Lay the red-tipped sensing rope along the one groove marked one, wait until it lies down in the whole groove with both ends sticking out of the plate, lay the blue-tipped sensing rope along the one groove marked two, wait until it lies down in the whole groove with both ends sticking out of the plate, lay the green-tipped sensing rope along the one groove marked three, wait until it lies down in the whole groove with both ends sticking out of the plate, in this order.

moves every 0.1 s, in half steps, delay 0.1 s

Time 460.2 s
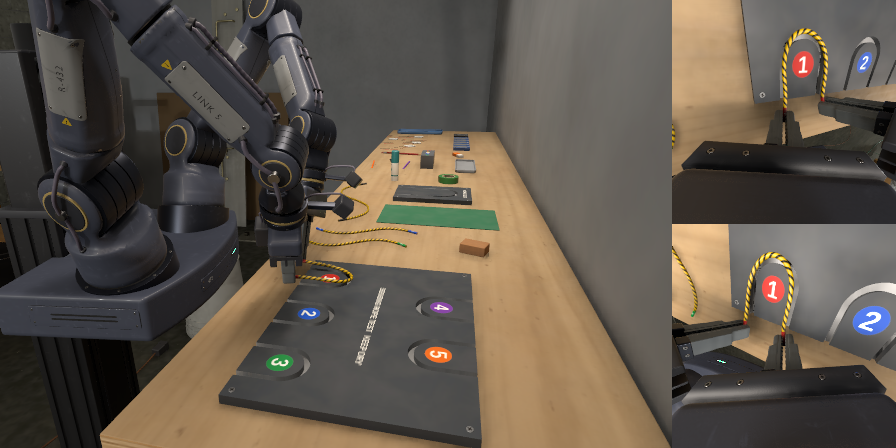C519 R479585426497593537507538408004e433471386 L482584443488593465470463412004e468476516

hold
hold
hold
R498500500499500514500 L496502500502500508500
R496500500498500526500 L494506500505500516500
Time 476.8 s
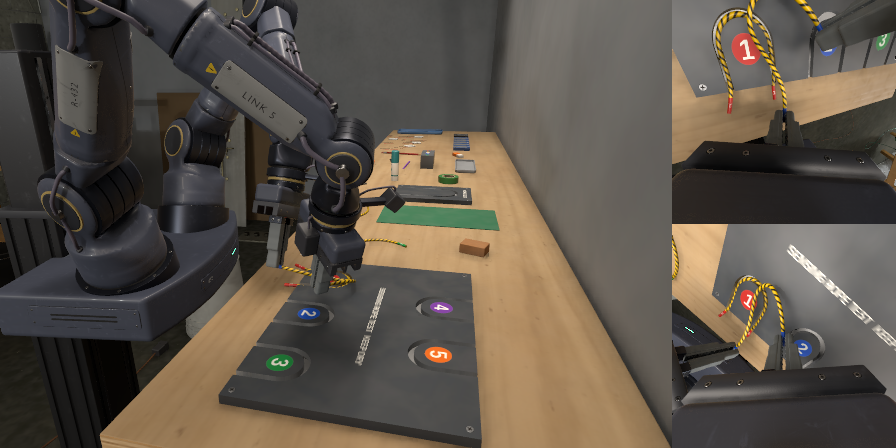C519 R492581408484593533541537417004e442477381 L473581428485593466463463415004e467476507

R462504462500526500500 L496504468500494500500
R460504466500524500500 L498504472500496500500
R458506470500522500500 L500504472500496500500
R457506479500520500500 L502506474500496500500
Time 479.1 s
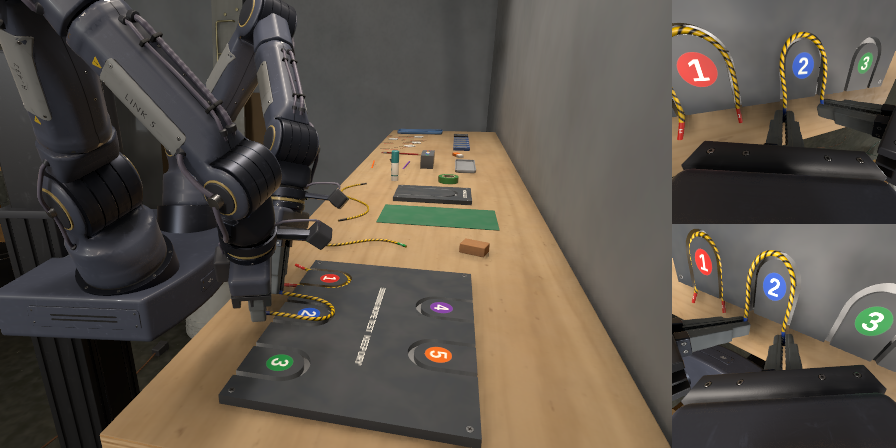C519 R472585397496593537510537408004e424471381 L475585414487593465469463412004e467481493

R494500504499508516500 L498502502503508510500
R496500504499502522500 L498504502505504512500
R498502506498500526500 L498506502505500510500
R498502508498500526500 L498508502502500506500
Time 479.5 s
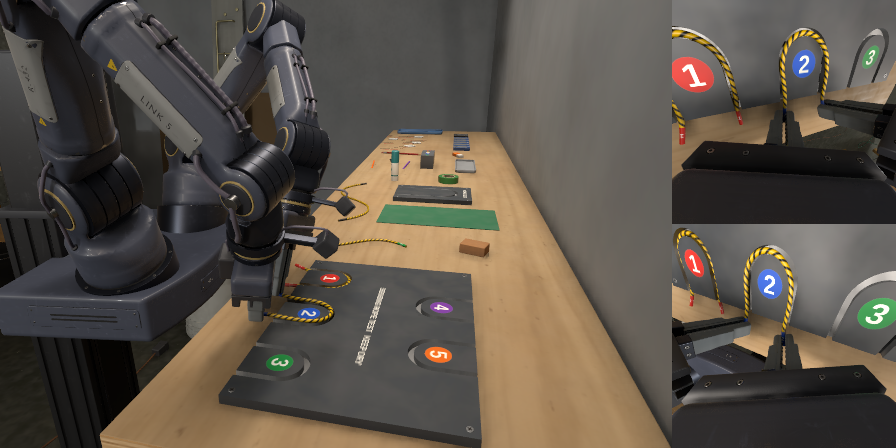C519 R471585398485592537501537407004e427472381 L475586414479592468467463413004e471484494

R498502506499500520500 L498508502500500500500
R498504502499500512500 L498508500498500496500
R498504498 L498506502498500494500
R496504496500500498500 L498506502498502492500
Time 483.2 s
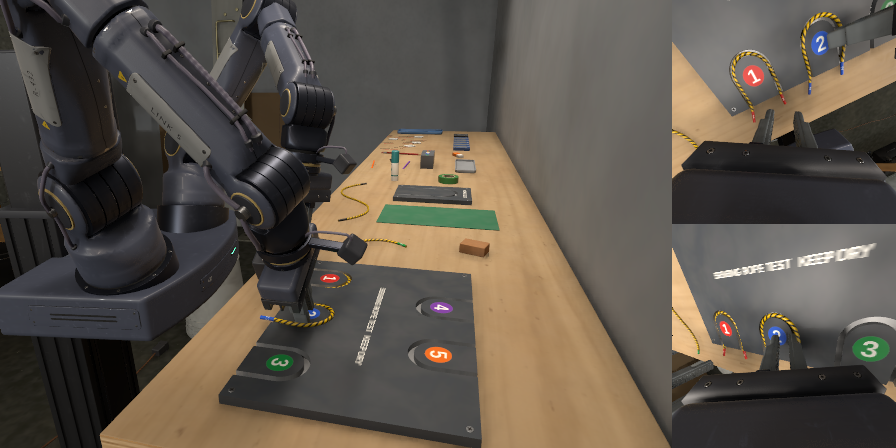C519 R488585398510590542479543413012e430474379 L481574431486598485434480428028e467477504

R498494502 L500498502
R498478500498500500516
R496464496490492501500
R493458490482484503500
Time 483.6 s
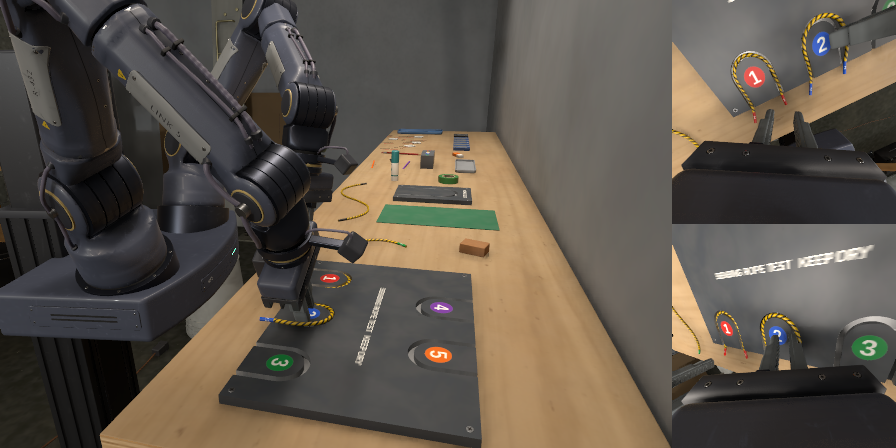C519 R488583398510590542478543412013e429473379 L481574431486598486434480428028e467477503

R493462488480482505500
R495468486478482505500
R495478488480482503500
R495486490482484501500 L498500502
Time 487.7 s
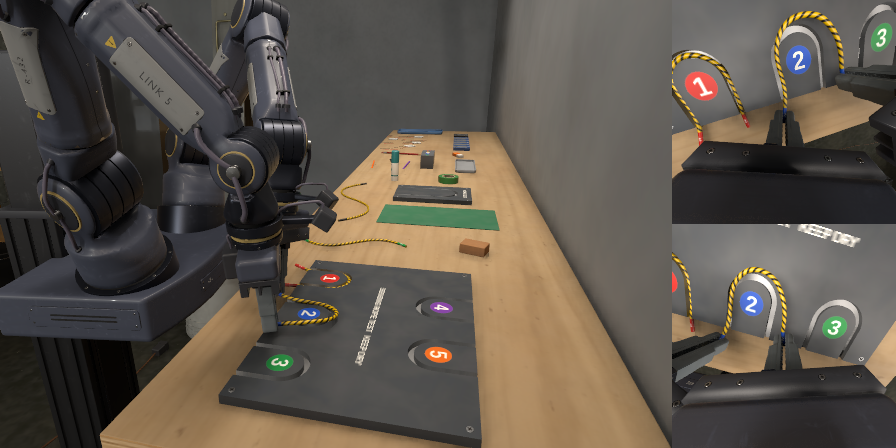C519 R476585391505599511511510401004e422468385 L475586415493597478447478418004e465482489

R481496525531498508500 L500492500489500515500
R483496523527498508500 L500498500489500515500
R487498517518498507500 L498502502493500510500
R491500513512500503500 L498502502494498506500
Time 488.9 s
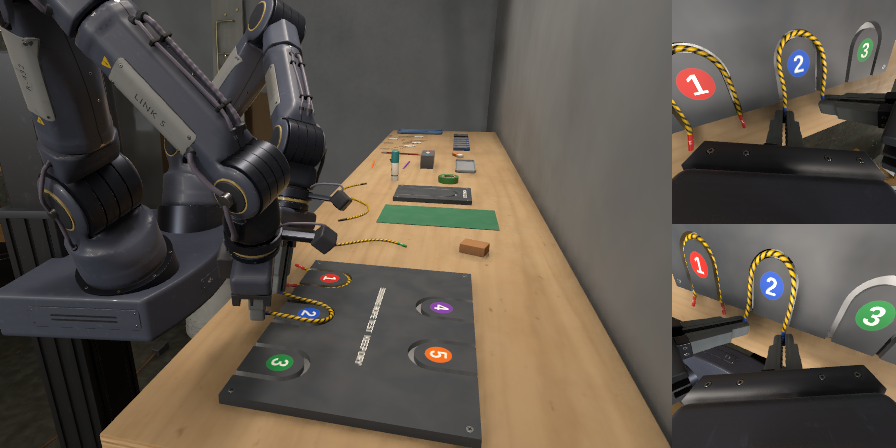C519 R471584397491593537504537407004e425471381 L476585414484593467457463418004e471484496

R498498504499508522500 L500502500500490504500
R500502502499502522500 L498504502503496510500
R500502500499500520500 L500504502504500508500
R498500502499500516500 L500504502502500504500
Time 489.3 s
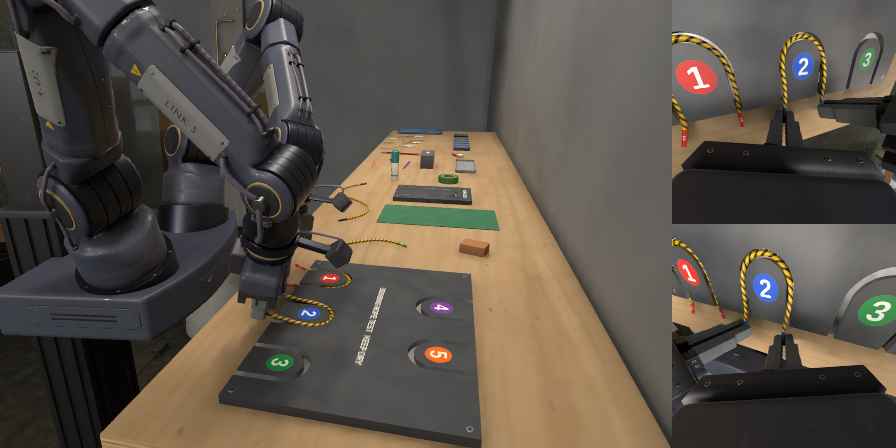C519 R472585398477590537491536407004e431473379 L476586414484593466465463414004e470483495

hold
L496500502
R498498502500500500500
hold
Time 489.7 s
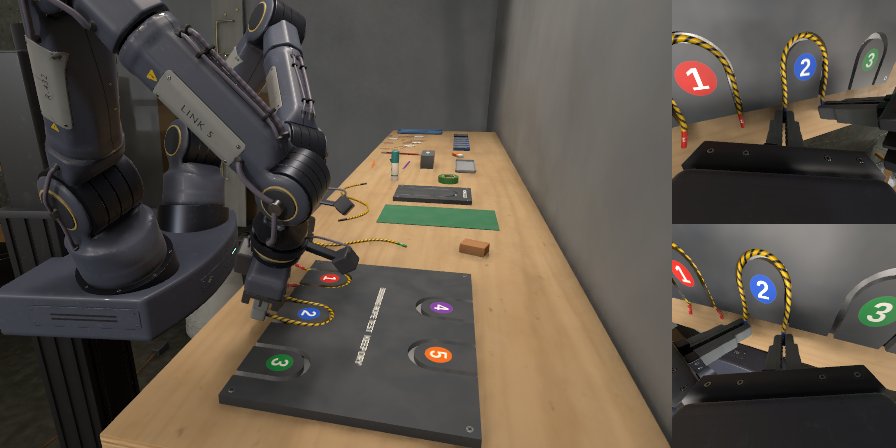C519 R472585398472589537489535407004e435475379 L476586414483593467466463414004e471484494

R498498502500498502500
R498498502500494502500 L500500502
R500500502500490504500 L500502502
R500500502501490510500 L498506502
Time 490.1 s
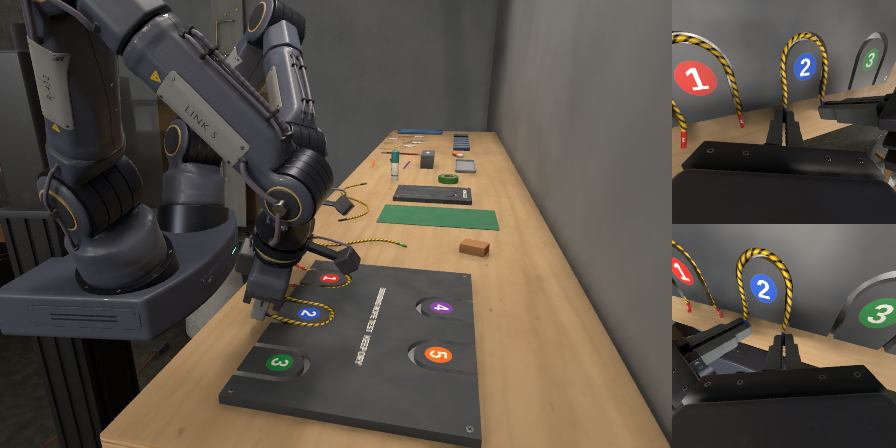C519 R471585398469588536491535407004e436475379 L476586414483593467466463414004e471484494

R498500500499494514500 L498506502
R496502498499496510500 L498506502498500496500
R496504498 L498504502498500494500
R498506500500500496500 L498504502498504494500
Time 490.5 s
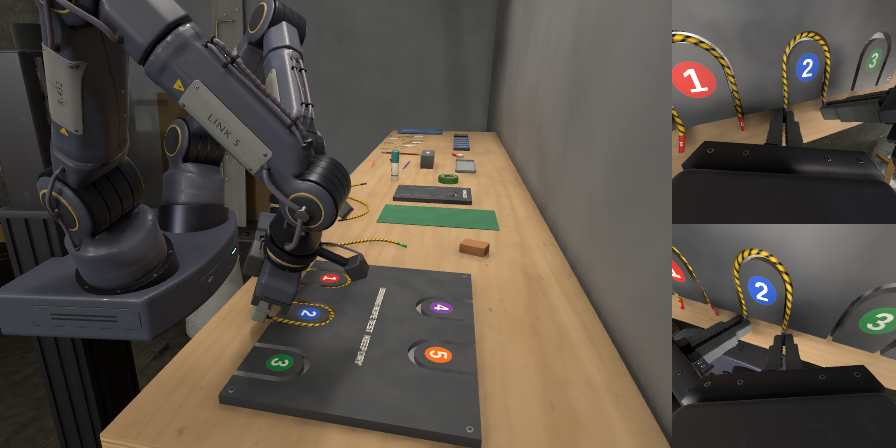C519 R471585398461585534492534406004e440478378 L476588414485593466465463414004e472484494

R498508500499504490500 L500504502498508494500
R496508502501510486500 L500502504498514496500
R496506502501516482500 L498500504500520498500
R498504506499522486500 L498498504500520500500
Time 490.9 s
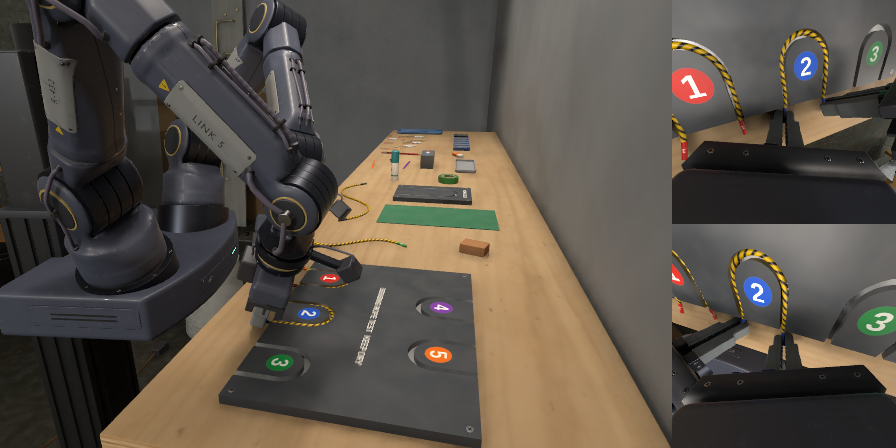C519 R471587398470588537490535407004e438477378 L476589414485593466457463418004e472485494

R498502506499524490500 L500498504500514500500
R500500504500516494500 L500498504500508500500
R498498502
hold
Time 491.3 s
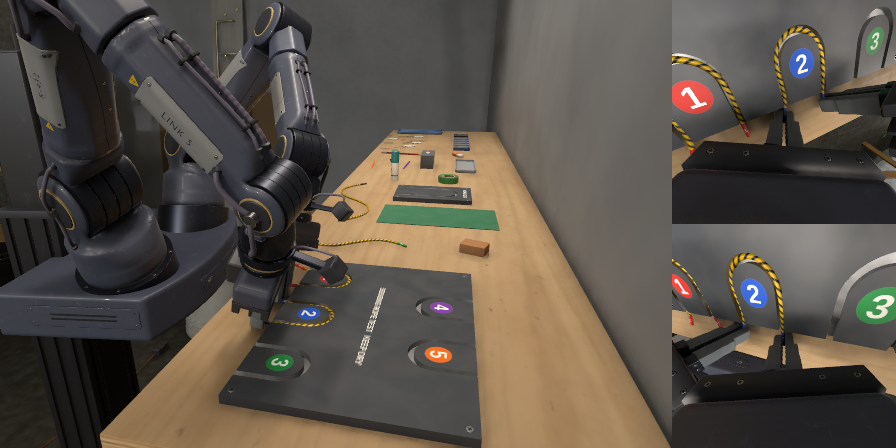C519 R471588398481590540481536409004e433475378 L476589414482593468450463422004e474487495

hold
R498498502500500500510 L498500502500500500510
R498498502500500500509 L498500502500500500509
hold
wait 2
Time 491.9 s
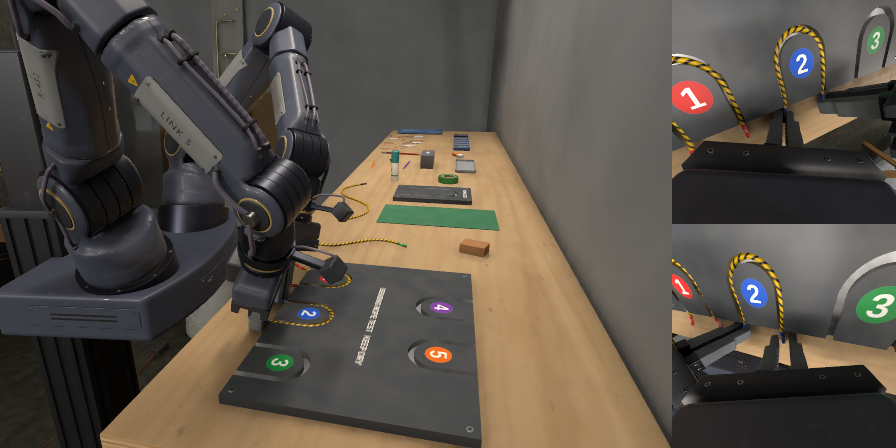C519 R471588398481590540480536409014e432474378 L476589414482593468450463422004e474487495

hold
R498498502 L498500506
R488496507 L491498513
R477490509 L481494519500500500515
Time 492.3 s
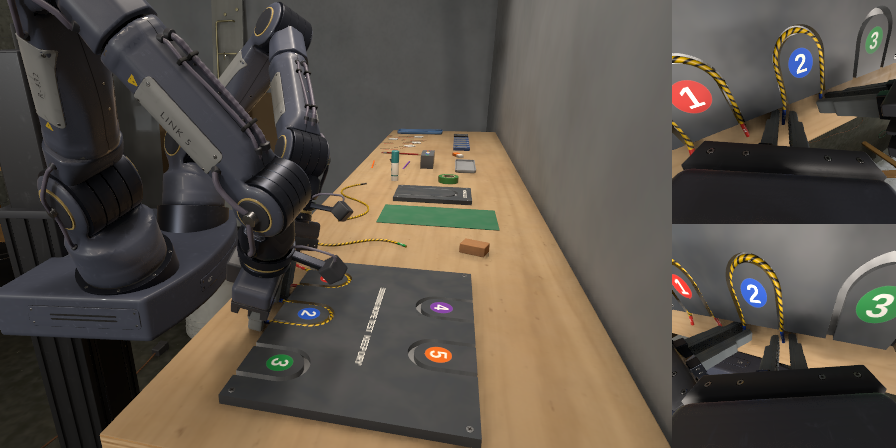C519 R471588398481590540480536409013e432474378 L476588414482593468450463422013e474487495

R478474507 L479480521
R494462504500502498500 L489464521
R528470500501506488500 L508460530506504496500
R558484497503512478500 L520464539514508493500
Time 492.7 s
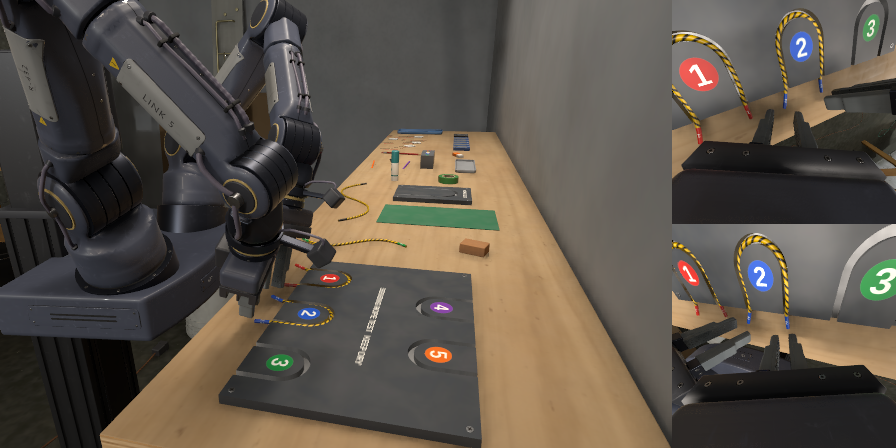C519 R469582399483590540480536409013e427471381 L473584419482593468450463422028e472483499

R572496496502514474500 L524468537514508493500
R572502496500514472500 L522472533512508493500
R558506497501512476500 L520476531512506493500e495494514
R540508498501508484500 L516480525510506495500e497496510
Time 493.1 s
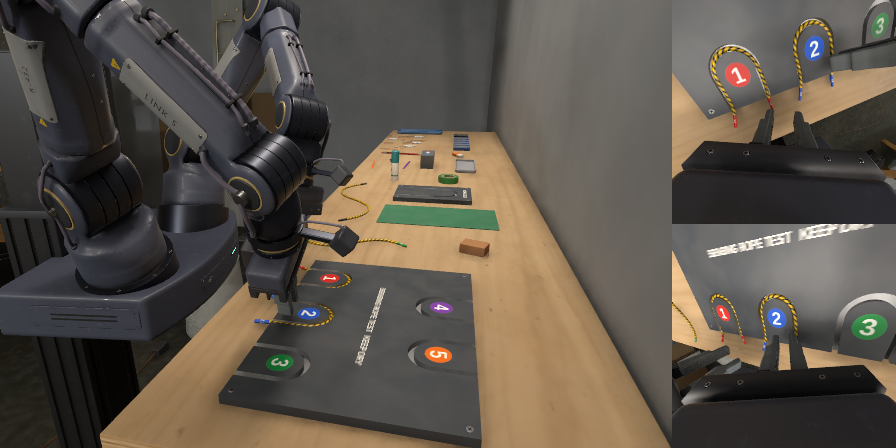C519 R482582398502591542479541411013e427472380 L478578426485596477444472422028e468479503

R522512499499506490500 L511484519508504496500e496496506
R508516502 L509488516506504496500e496494504
R498516502 L505492512e496496502
R496510502 L504494508
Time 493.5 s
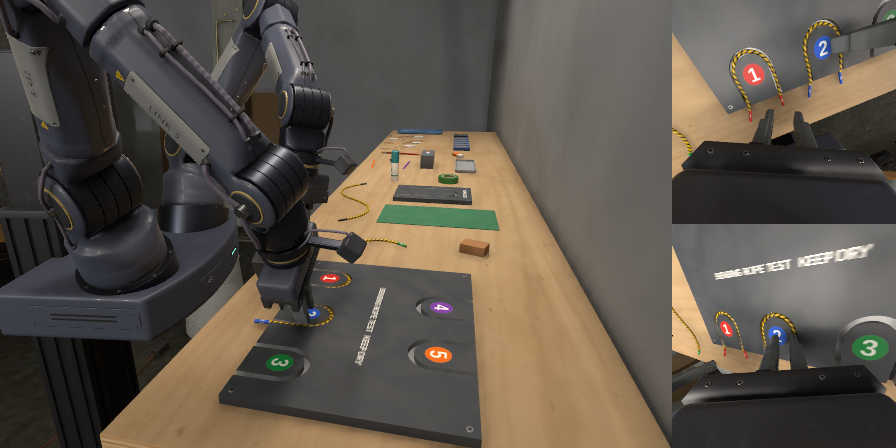C519 R488585398511590542478543413013e429473378 L481574430487598484440479423028e468478504

R498504502
R498498502
R498486502
R498470500500498500515
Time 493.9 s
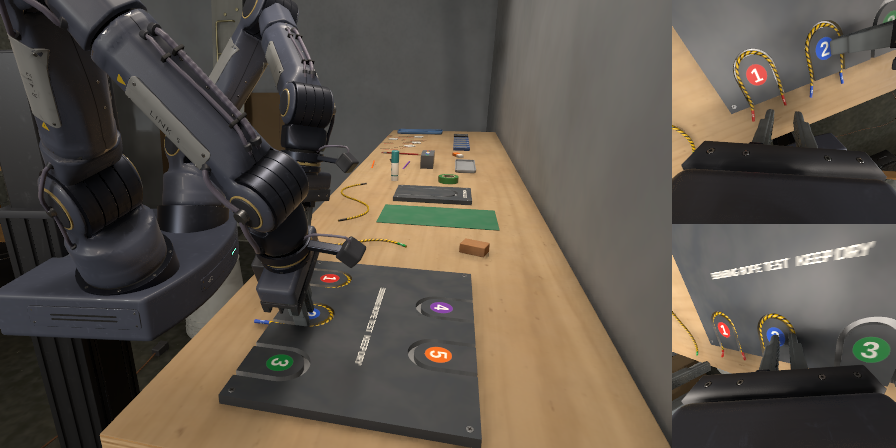C519 R488586398511590542478543413013e430474378 L481574431488598484440480423028e467477505

R498460496492492502500
R495460490482484503500
R495464488478482503500
R493468488478482503500
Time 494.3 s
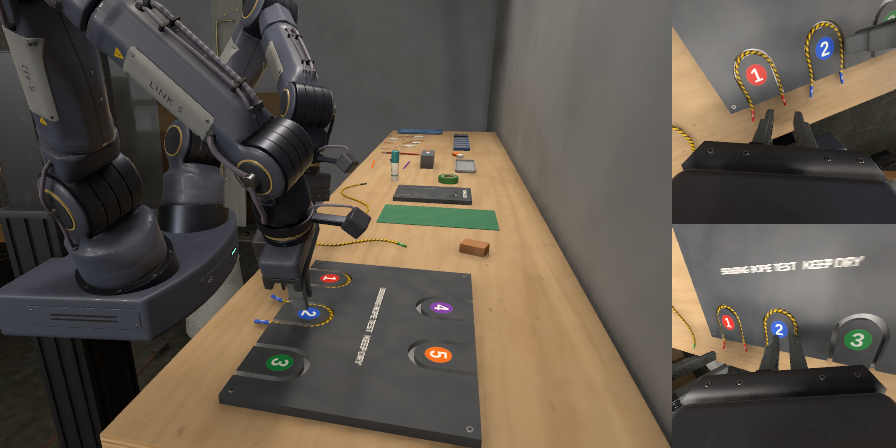C519 R488578396507593535485535408017e426471381 L481574431487598484440480423028e467477505

R495476488480482503500
R495486490482484503500
R498494494
R498496500
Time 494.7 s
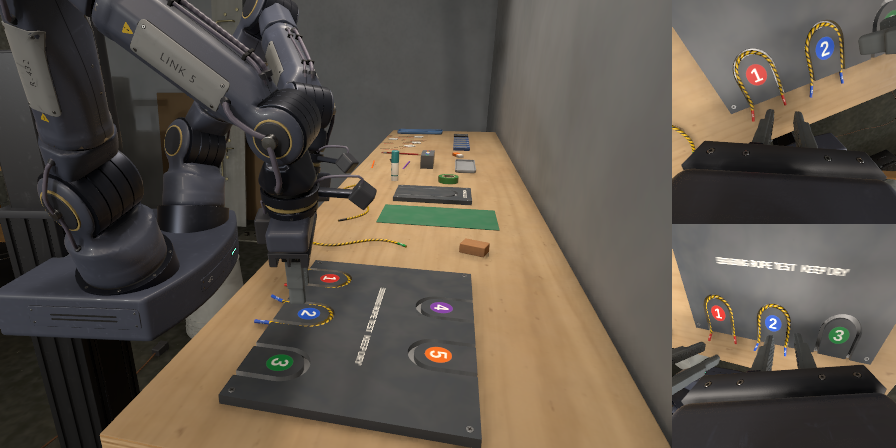C519 R487574393501598522495522403028e424469384 L481574431487598484440480423028e467477505

hold
hold
R498498504498488500500 L498498504502502498500
R500498506498476500500 L498496506
R505496512496468498500 L499496512502502498500
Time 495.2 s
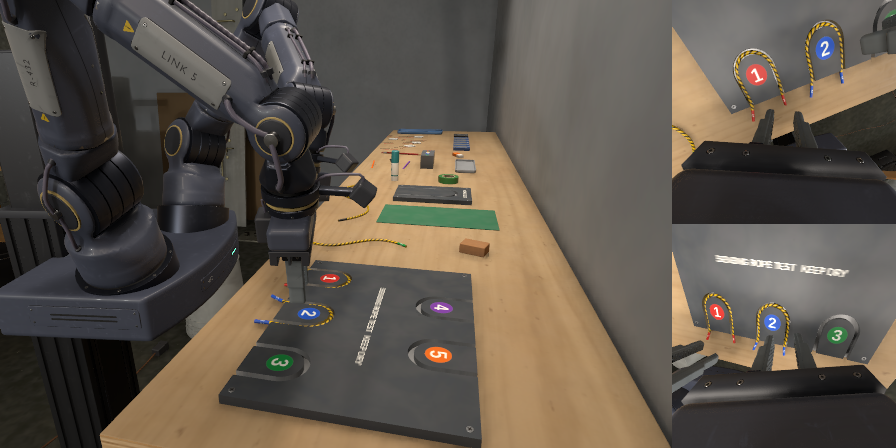C519 R487574393500598522499522402028e424469384 L481574431488598485440480423028e467477504

R509496519496464498500 L499496518502504498500
R512496527496464500500 L499496524502504498500
R516498531496462500500 L500496528502504498500
R520498537496462498500 L500498534502504498500
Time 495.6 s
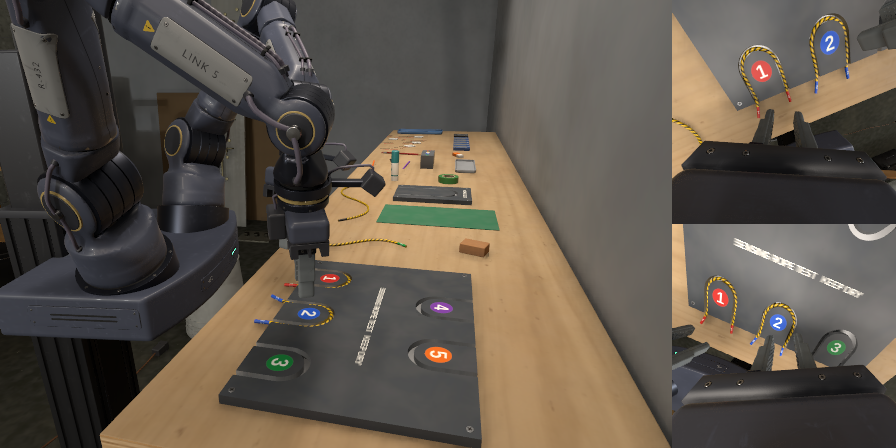C519 R489573397496598519523519405028e428470384 L481573434489598486437482424028e466476506

R523500543496462498500 L498500536504504498500
R525500549498464498500 L498500540
R527500551498464498500 L501502544502502498500
R529500554498464498500 L501502548502504498500
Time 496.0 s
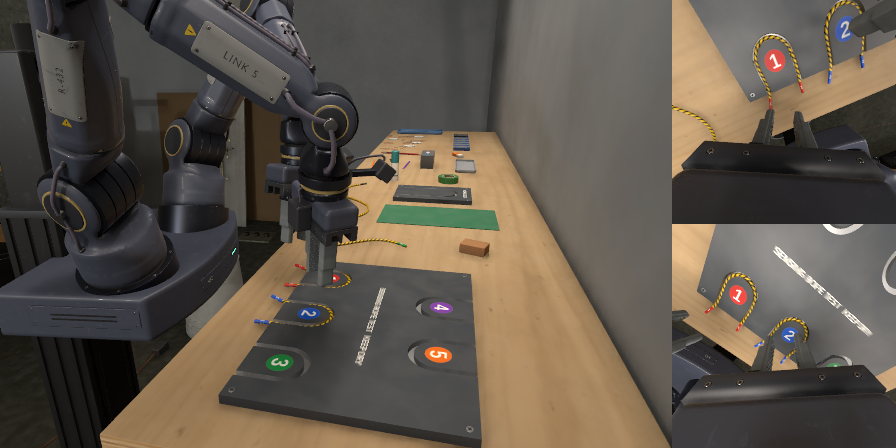C519 R494573405492599514549517415028e435472385 L481573441490599489435485425028e464474511

R533502558498462496500 L499502550504504498500
R534504562496462496500 L499502550504504498500
R536504564496464496500 L499504552502504498500
R538504566498464496500 L501506554502504498500
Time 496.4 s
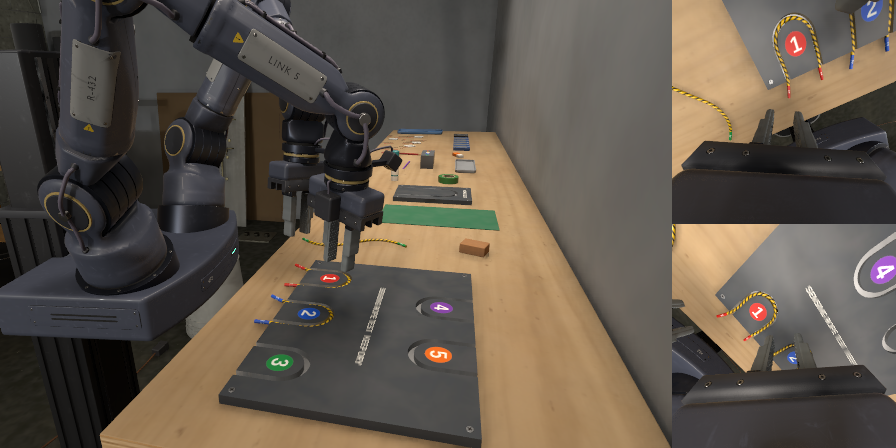C519 R501574418490599510572514432028e445475388 L481574452491599491433487427028e462472517

R536504566500464498500 L501506554502502498500
R538506568498462498500 L499506552504504498500
R538506568498462496500 L499506552504504496500
R538506566500462494500 L499506550
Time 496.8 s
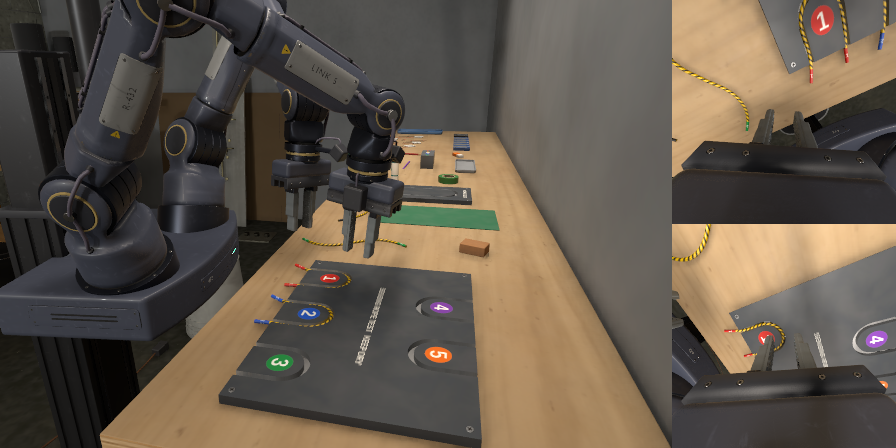C519 R509575432489599505588512454028e456480394 L482576463492599493431489428028e459470524

R538506566500464496500 L499506548502502498500
R538508566500464496500 L501506544502504498500
R536508564500462496500 L500508542502504498500
R534506562500462496500 L498508538504504498500
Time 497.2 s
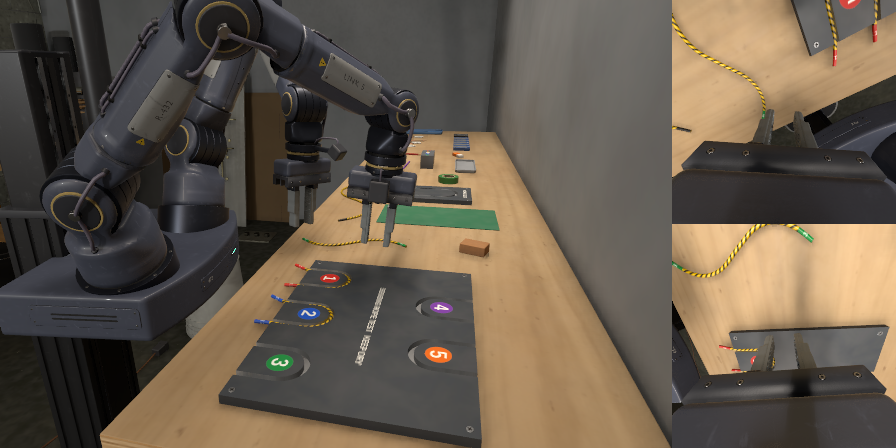C519 R518577446491600502598509480028e467486402 L482577473494600494429492430028e456469530

R533508558500462494500 L498506534504504498500
R531508554500464494500 L500506528502504498500
R529508552502462496500 L499508524502504496500
R527508549502462496500 L499508518
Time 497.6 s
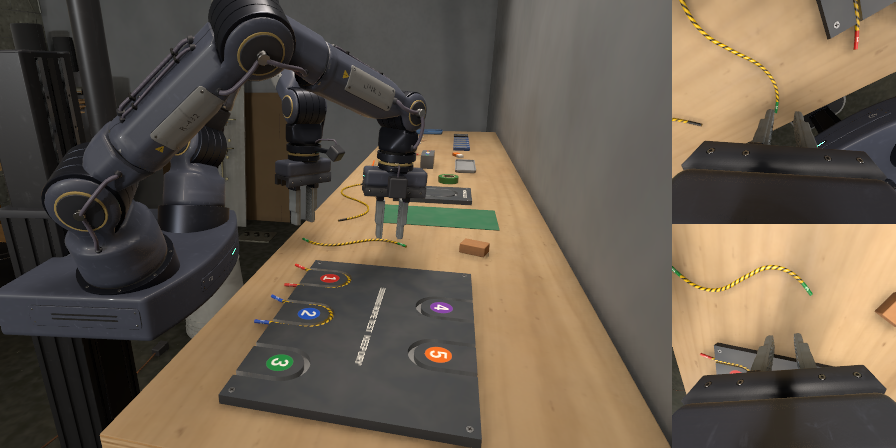C519 R525579459494600499600506508028e474492411 L482579480496600496427494432028e454468533

R525508543502464496500e526532527 L499508510504502498500
R522506537502464496500e521530523 L498506506504504498500
R518506531502464496500e517524519 L498506502502504498500
R514504527502462494500e513520515 L498506500502504496500
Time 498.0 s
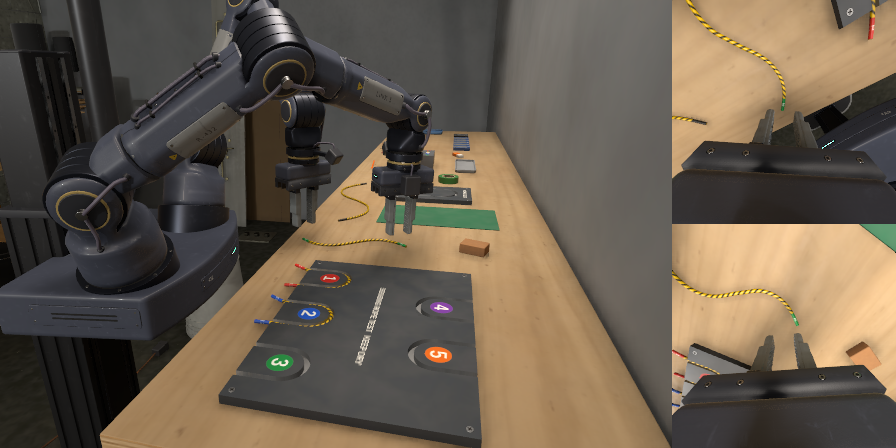C519 R531581468496600499594504535028e479498417 L482581483498600498425497434028e454468533

R509504519502464496500 L498506498502504496500
R505504512502468496500 L498504498502504498500
R502502504502474496500 L498502500
R500502500502484498500
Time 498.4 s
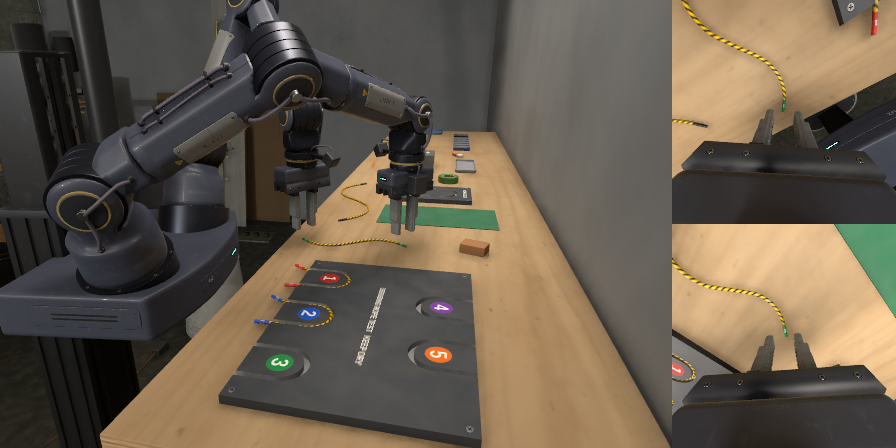C519 R533582473499600500581501559028e481502419 L482582483500600499423499436028e454468532

R498500500
hold
hold
hold
hold
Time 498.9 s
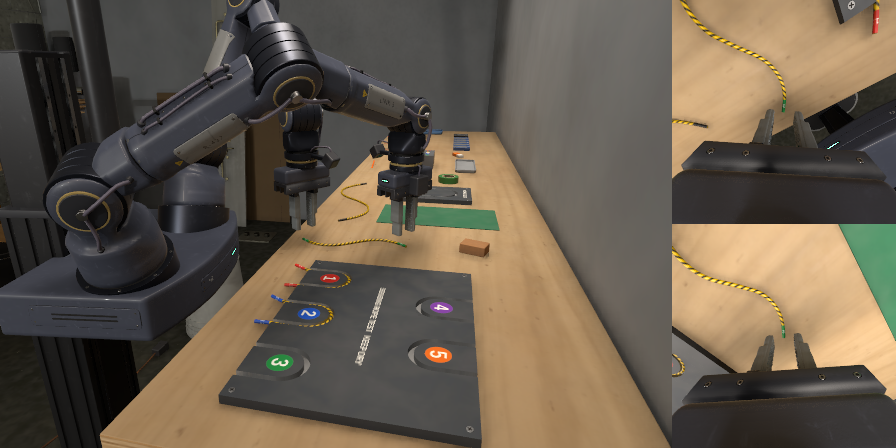C519 R534582473500600500577500564028e482502419 L482582483500600499423499436028e454468532

R498498498 L498500496
R498498496
hold
hold
hold
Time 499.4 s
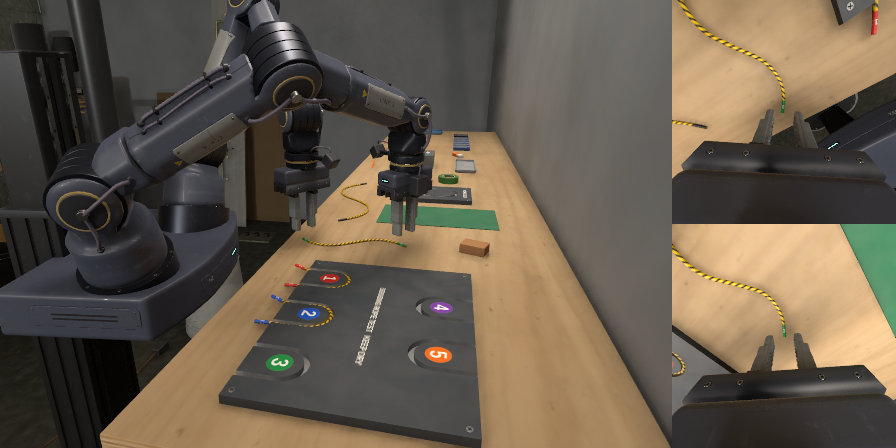C519 R534582473500600501577500564028e481502418 L482583483500600499423499436028e454469532

R498508500 L500508500502502500500
R498518500 L500518500502504500500
R498526500 L500524500500504500500
R498524500 L498524500500504498500
R498520500 L498520500
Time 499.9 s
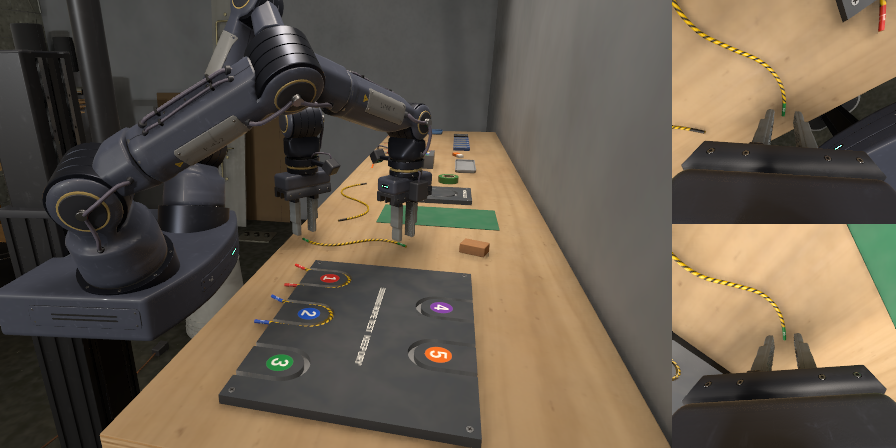C519 R534586473500600501577500564028e482503419 L482586483499600500422500438028e457470530

R500514498 L498514500
R500508498 L498510500
R498504500 L498506500
R498502500
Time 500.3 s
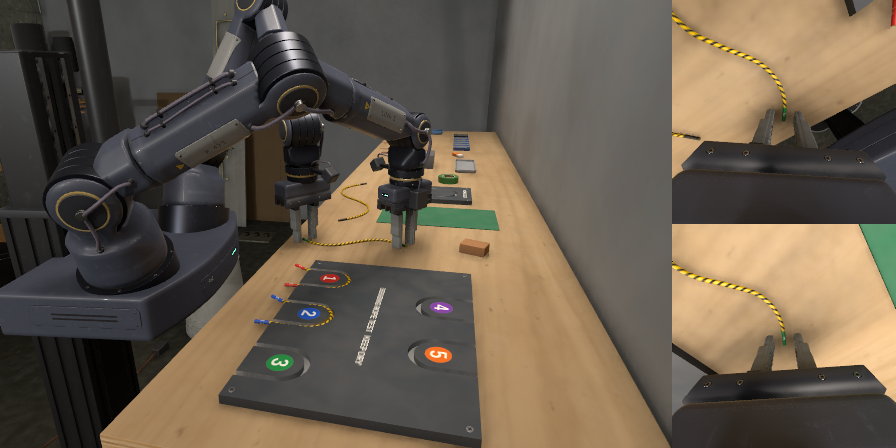C519 R534589473500600501577500564028e483505419 L482590483500600500421500439028e459471528

hold
R498500500500500500472 L498498500500500500472
hold
R498498500
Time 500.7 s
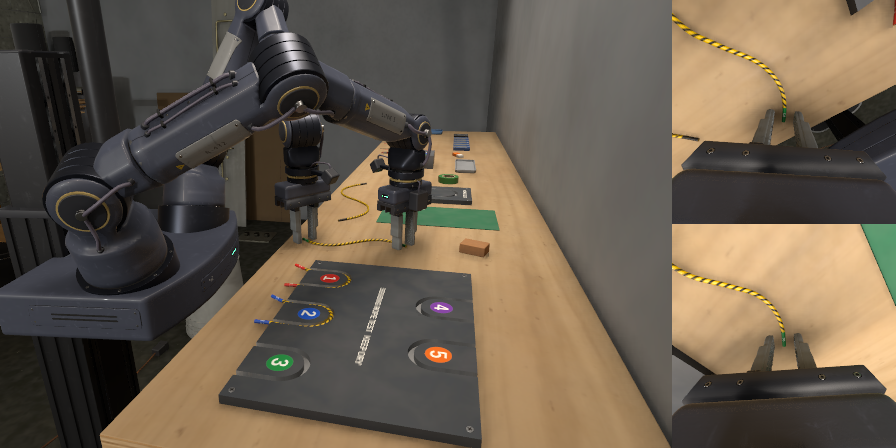C519 R534590473500600500577500564028e483505419 L482590483500600500421500439027e460471528

hold
hold
hold
hold
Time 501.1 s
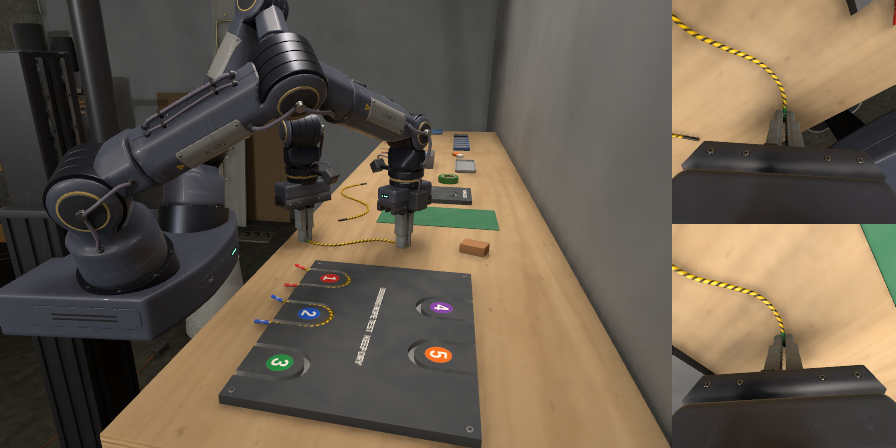C519 R534590473500600500577500564004e483505419 L482590483500600500421500439004e460471528

hold
R498496498 L498498498
R498488498 L498490498
R498480500 L498480500
R498470500 L498470500
R498466500 L498466500
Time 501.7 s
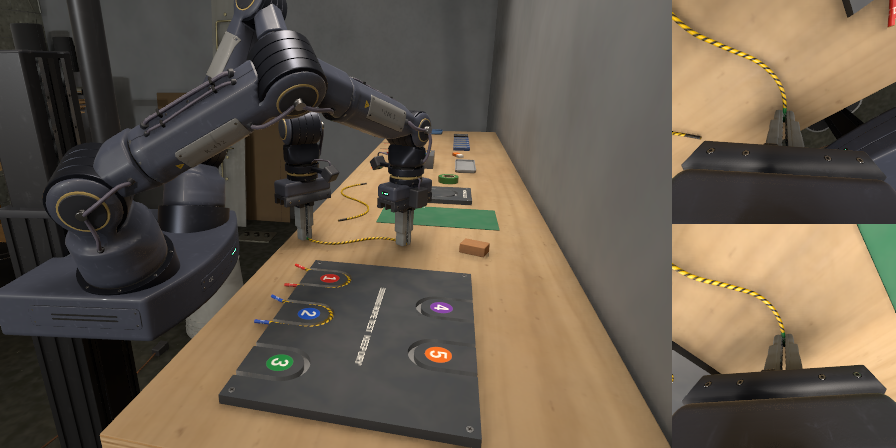C519 R534588473500600501577500564004e483504419 L482588483500600500421500439004e458470529

R498476500 L498476498
hold
hold
hold
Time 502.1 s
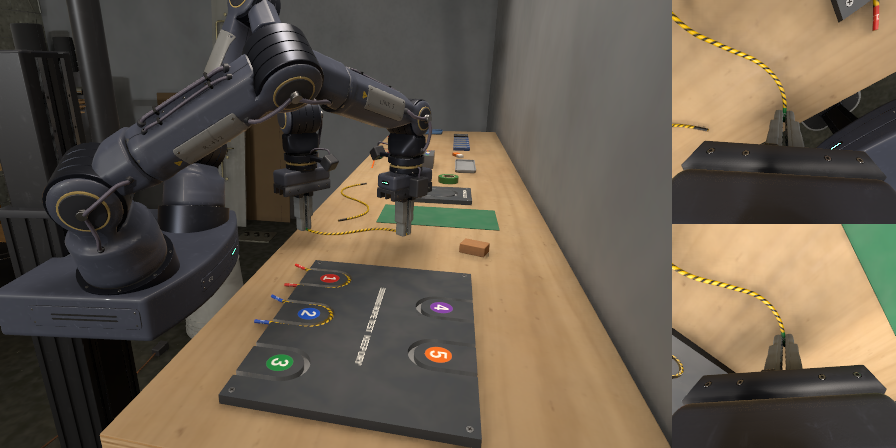C519 R534583473500600500577500564004e482502419 L482583483500600500421500439004e455469531

R496496494500510500500 L498496500500498500500
R493492488500520500500 L498494498500496500500
R489490481500526500500 L498492492500494500500
R487490477500528500500 L497492488500492500500
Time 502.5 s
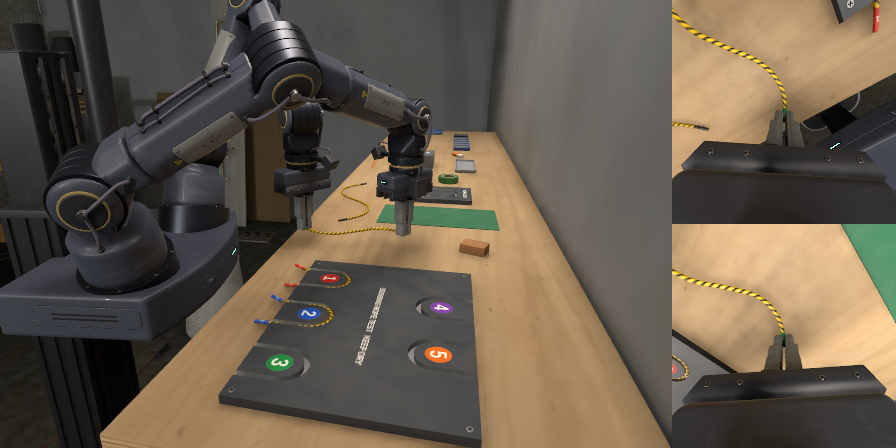C519 R533583473500600500580500560004e481501418 L482583483500600500422500438004e455469531

R484492471500530500500 L495492482500492500500
R482492467500530500500 L493492478500492500500
R478492463498530502500 L492492474498492500500
R476492459498528502500 L494494470498492500500
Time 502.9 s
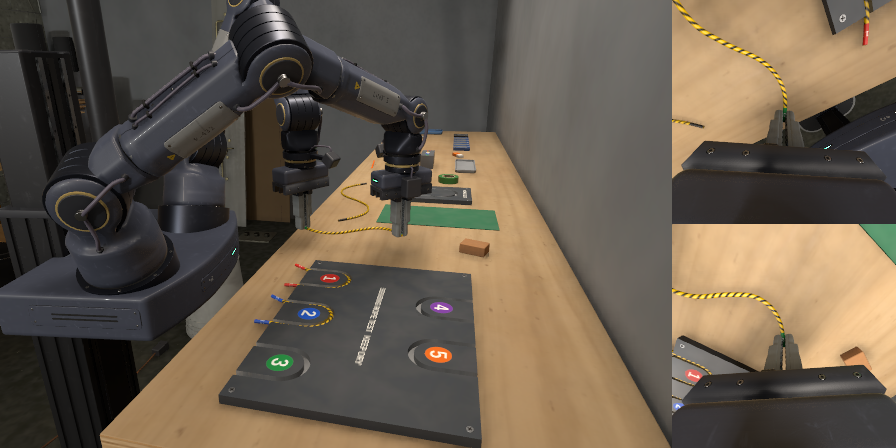C519 R530581466500600501592500539004e478496414 L482581479500600500426500433004e455468529

R473492455498530504500 L492494466498494502500
R471494454498530506500 L490494463496494504500
R471494452498530508500 L489494457494492504500
R469494452500528508500 L489494453492492506500
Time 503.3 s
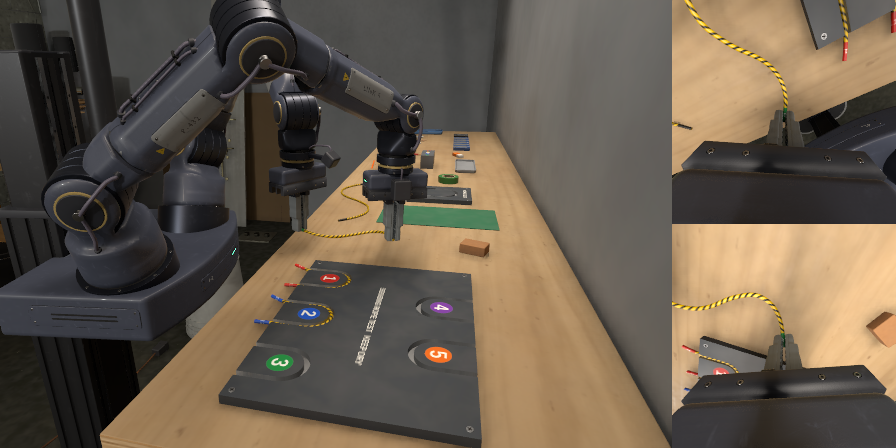C519 R525580457497600499598503518004e473491408 L480580473498600498429498429004e456469526

R467494448501528510500 L489494451492492508500
R467494448499528512500 L487496451490492509500
R467496444499530514500 L487496447488492509500
R465496444501528514500 L487496445488494509500
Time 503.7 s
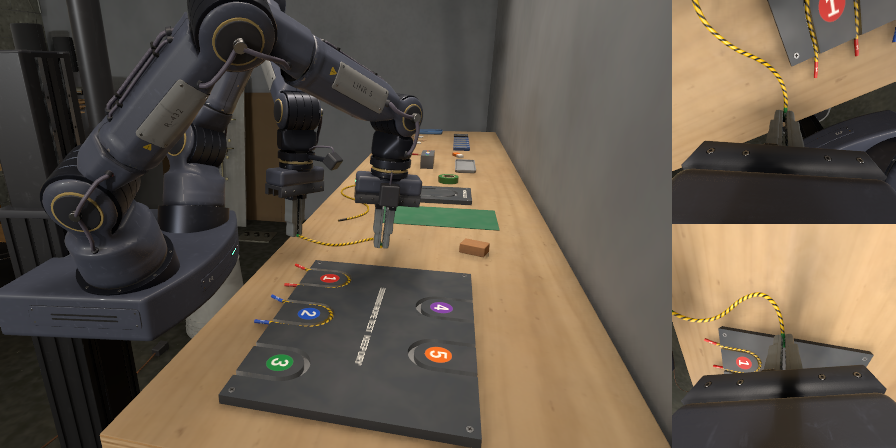C519 R519579446490600501599510496004e468488401 L478579462493599493434490425004e459470522

R465496442503528516500 L487496443488494509500
R464496440503530516500e477498457 L484496441488492509500
R462498438505530514500 L484498439488492509500
R462498438505528514500 L486498441488492509500e527518478
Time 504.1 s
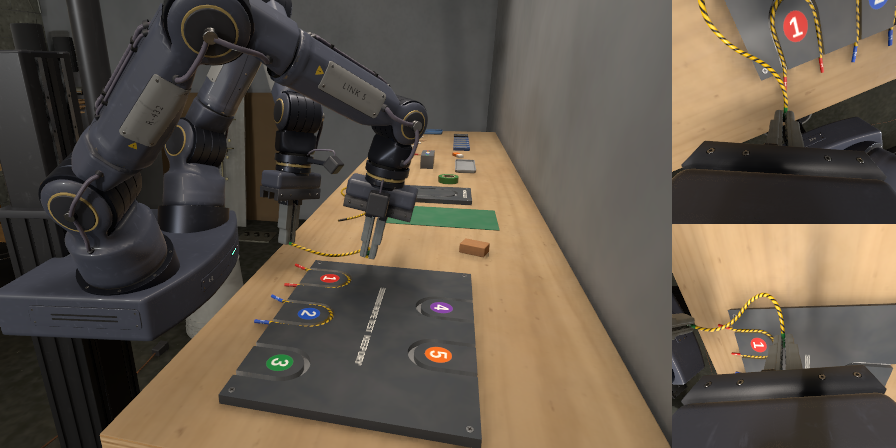C519 R512579433480598505595521475004e464486393 L476579449487598484439479423004e463473517

R462498438505528514500 L484498439488492509500
R464498438505530512500 L484500439488492507500
R464500438505530510500 L484500439490494505500
R464500436505530510500 L484498439490494505500
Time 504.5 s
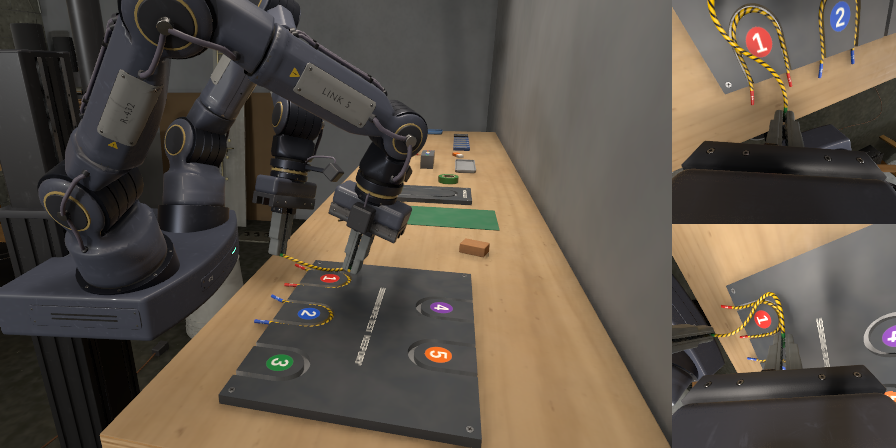C519 R505579421473596513586530459004e457484385 L473579438483596476445471422004e468476512

R464500438504528508500 L484500441492492504500
R466500438504528504500 L484500441494492504500
R466500438502530502500 L484502441496492502500
R464502440500530502500 L485502443498492500500
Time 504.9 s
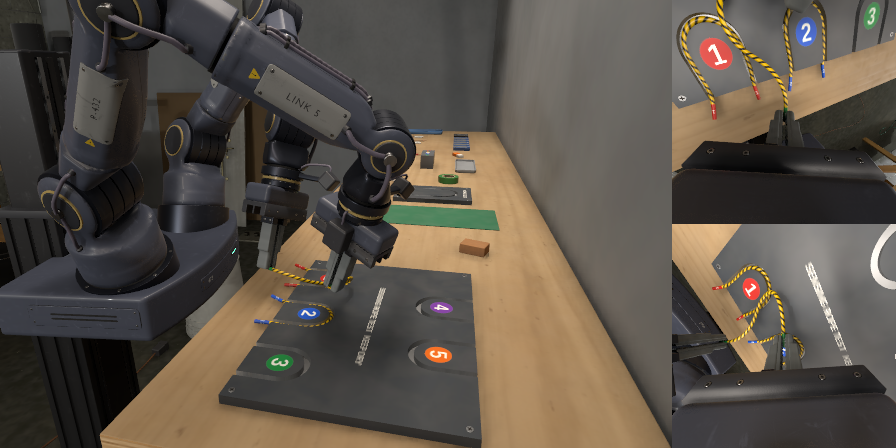C519 R497579405472593524571536440004e448482379 L470579422480593469451464421004e469479503

R464502440500530502500 L485502445498492500500
R466502440500528500500 L485502447498492500500
R467502444498528500500 L487504449500492500500
R467504446498528500500 L489504451500494498500
